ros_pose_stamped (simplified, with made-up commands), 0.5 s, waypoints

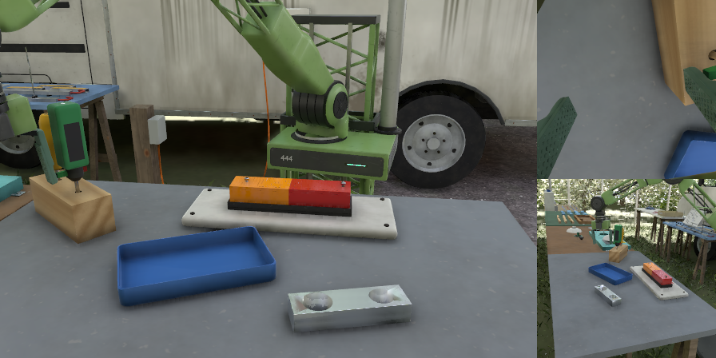R 926 -290 105, -11 6 -99, -89 43 13, 104. Base. Camera 1455 323 383, -88 -31 -35, -33 94 -1
pose: {position: {x: 0.9264, y: -0.2899, z: 0.1046}, orientation: {x: 0.528, y: -0.846, z: -0.057, w: 0.031}}
gripper: {position: 0.1036}
base: {forward: 0.0000, left: 0.0000, turn_left: 0.000}

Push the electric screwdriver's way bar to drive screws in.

pose: {position: {x: 0.9108, y: -0.2846, z: 0.1022}, orientation: {x: 0.528, y: -0.847, z: -0.055, w: 0.032}}
base: {forward: -0.0001, left: -0.0001, turn_left: 0.000}
